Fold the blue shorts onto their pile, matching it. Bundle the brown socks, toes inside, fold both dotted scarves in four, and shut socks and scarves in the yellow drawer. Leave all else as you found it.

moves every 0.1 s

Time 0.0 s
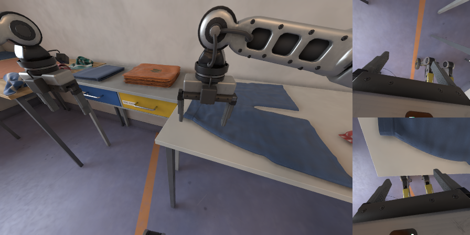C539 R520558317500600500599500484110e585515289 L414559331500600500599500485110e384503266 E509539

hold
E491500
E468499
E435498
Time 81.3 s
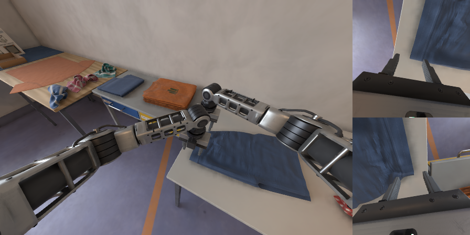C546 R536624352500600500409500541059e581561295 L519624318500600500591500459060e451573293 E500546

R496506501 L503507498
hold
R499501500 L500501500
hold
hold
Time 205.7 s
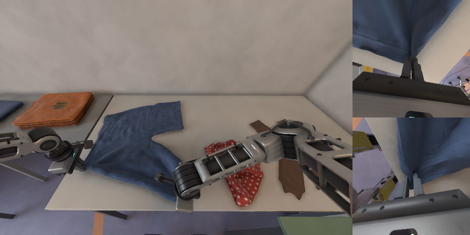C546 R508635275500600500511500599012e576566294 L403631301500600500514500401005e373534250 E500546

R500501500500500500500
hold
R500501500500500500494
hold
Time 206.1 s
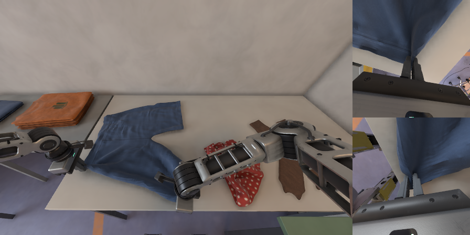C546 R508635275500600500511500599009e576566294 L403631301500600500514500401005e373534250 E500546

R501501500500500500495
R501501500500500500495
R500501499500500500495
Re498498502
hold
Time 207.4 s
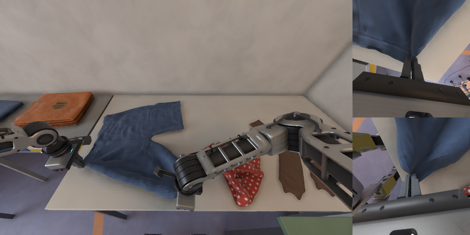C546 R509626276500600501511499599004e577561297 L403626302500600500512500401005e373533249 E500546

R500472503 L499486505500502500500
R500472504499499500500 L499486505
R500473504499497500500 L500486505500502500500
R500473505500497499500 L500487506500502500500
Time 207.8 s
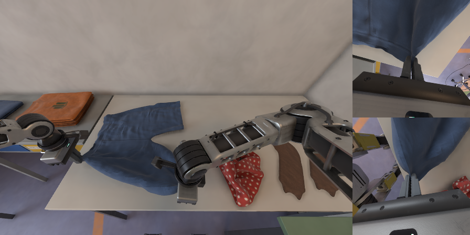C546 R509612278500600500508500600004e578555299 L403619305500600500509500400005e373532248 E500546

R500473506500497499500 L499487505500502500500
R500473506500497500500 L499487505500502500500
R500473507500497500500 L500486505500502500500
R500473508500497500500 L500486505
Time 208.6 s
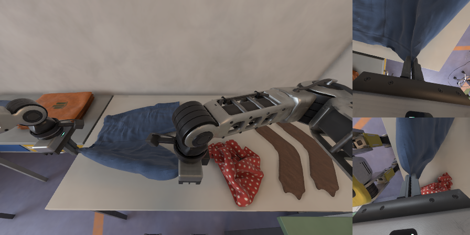C546 R509593283500600500502500600004e578542302 L403610309500600500505500400005e373531247 E500546

R501495501
hold
R500500500
hold
R500500500
L500500500
R501500500 L501500501 B500500502
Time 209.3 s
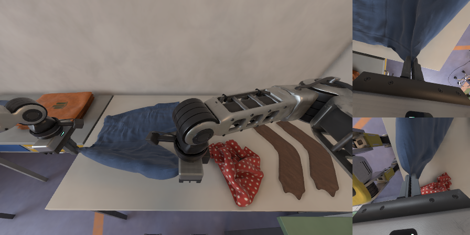C546 R509592284500600500501500600004e578541303 L403609309500600500504500400005e373531247 E500546

R502500500 L502500502 B500500505
R502500499500501500500 L502500503500501500500 B500500508
R503500499 L503500504 B500500511
R504500500500501499500 L505500505500502500500 B500500515
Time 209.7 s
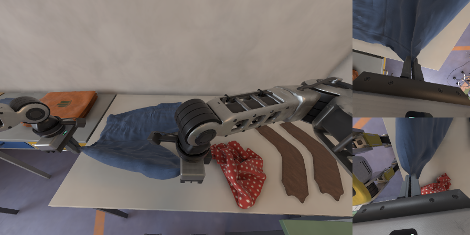C546 R510592284500600500502500600004e580541302 L404609310500600500503500400005e373531250 E500546

R505500500500502499500 L507500507500503500500 B500500518
R505499499500503500500 L508500509500503500500e503496513 B500500519
R507499498500503500500 L510500510500503500500e503496515 B500500520
R508500498500503500500 L511499511500503500500e505498516 B500500522
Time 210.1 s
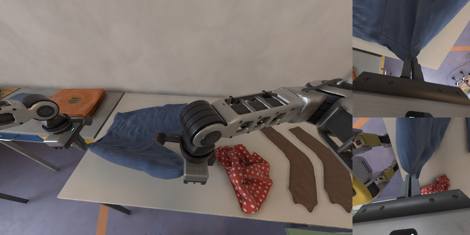C546 R512592283500600500507500600004e582541301 L408610314500600500499500400005e375530255 E500546

R509500498500504500500 L512500512500504500500e506499515 B500500522
R508500498500504500500 L513499513500504500500e506499516 B500500522
R509500498500504500500 L514500513500504500500e508498518 B500500521
R509500498500504500500 L514500512500504500500 B500500520
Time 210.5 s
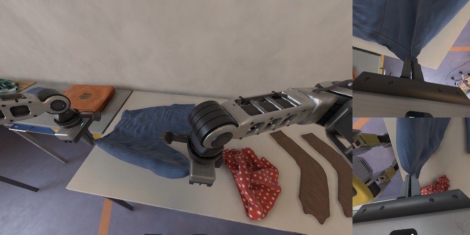C546 R516592282500600500513500599004e586541299 L414609320501600500493500400005e378529263 E500546

R509499498500504500500 L513500512500504500500 B500500517
R508500498500503500500 L513500511500504500500 B500500515
R508500498500503500500 L512499510500503500500 B500500512
R506500498499502499500 L510499508500503500500 B500500508
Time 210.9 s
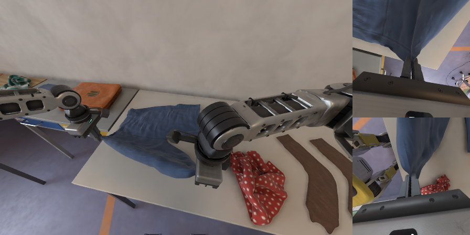C546 R519592282500600501517499598004e589541298 L418609324501600500488500401005e380529268 E500546

R505500498499502499500 L508500506 B500500505
R504500499500502500500 L507500505500502500500
R504500499 L506500504
R503500499500501500500 L504500503
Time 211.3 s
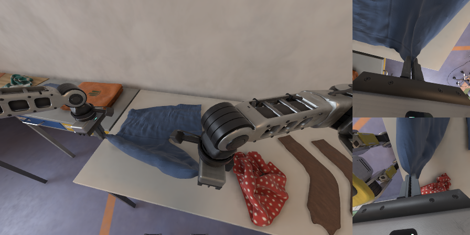C546 R521592281500600500520500598004e591541297 L422609326501600500485500401005e382529271 E500546

L502500502500501500500
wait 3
R500500500
hold
B495500500
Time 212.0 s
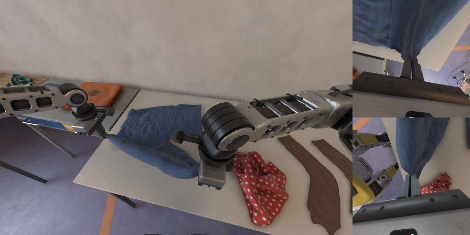C546 R521592281500600500521500598004e591541297 L422609327501600499484500401005e383529272 E500546

B483500500
B468500500
B455500500
B447500500
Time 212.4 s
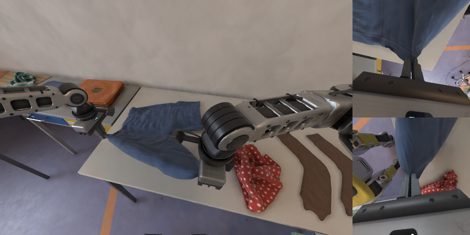C546 R521592281500600500521500598004e591541294 L422609327501600499484499401005e383529269 E500546

B445500500
B449500500
B460500500
B475500500
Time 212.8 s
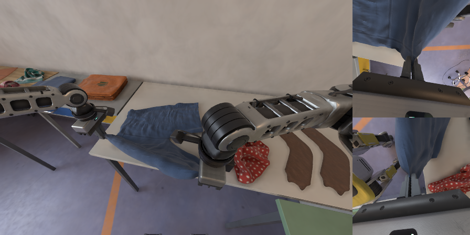C546 R521592281500600500521500598004e591541298 L422609327501600500484500401005e383529273 E500546

B491500500
hold
hold
hold
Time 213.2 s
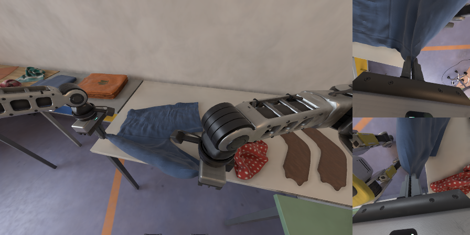C546 R521592281500600500521500598004e591541297 L422609327501600499484499401005e383529272 E500546

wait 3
R500500500
hold
hold
R500497501
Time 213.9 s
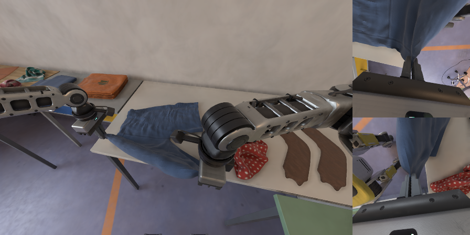C546 R521592281500600500521500598004e591541297 L422609327501600499484500401005e383529272 E500546

R501493504 L500499500
R502488508 L500497501
R503483512 L501495502
R503480515 L501495502
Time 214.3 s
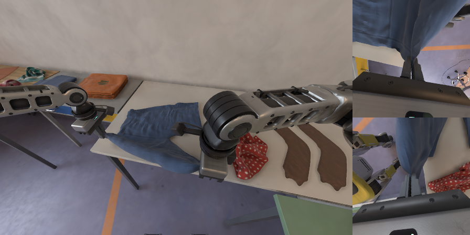C546 R522587284500600500521500598004e592538297 L422608327501600499484500401005e383528272 E500546

R503479518 L501495502
R503481521 L500494502
R504484522 L500494502
R504487523 L501495502
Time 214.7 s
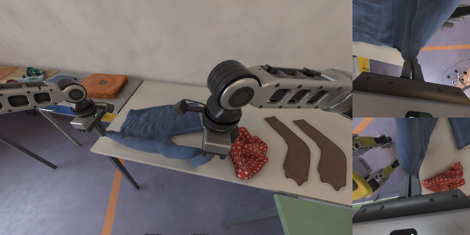C546 R523580292500600500521500598004e595534296 L423606328501600500484500401005e383528272 E500546

R504488525 L501495502
R504489527 L501494502
R504491527 L500494502
R504493526 L500495502
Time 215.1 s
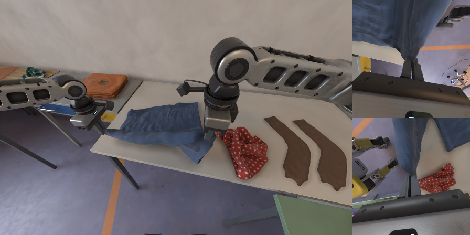C546 R525575304500600499521500598004e595532296 L423604329501600499484500401005e383527273 E500546

R504495524 L501496502
R503497519 L501496501
R502499513
R501499508 L499498500
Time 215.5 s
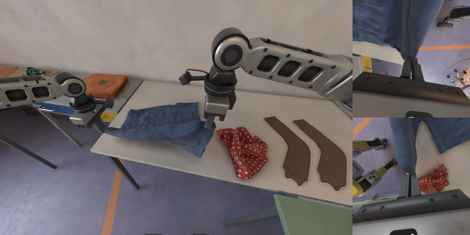C546 R526573313500600500521500598004e595531296 L423602329501600500484500401005e383527273 E500546

hold
hold
L500500500
hold
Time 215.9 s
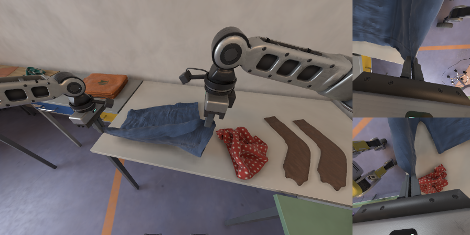C546 R526573313500600500521500598004e595531296 L423602329501600500484500401005e383527273 E500546

B505500500
B518500500
R500501501 B533500500
B546500499
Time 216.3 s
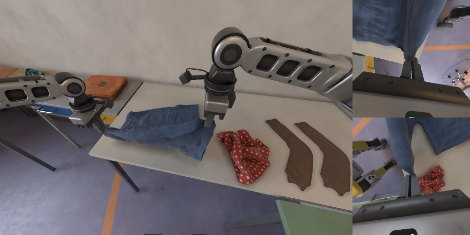C545 R526573314500600500521500598004e595531297 L423602330501600500484500401005e383527273 E500546

B553500499
B554500500
B548500500
B537500500
